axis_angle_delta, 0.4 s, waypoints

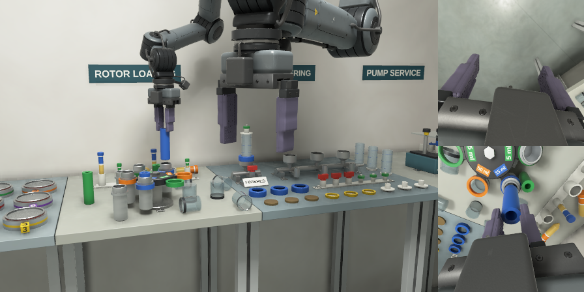R 163 -343 228, 0 0 -100, 19 -98 0, 29. L 505 294 301, 0 0 -100, 0 -100 0, 94. Base. Camera 957 655 394, -71 -68 -18, -69 72 0

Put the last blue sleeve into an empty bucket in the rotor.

right position: -0.1 -0.2 -4.5; rotation: 0.93 0.37 0.01 0.7; gripper: 2.3
left position: 0.0 0.0 0.0
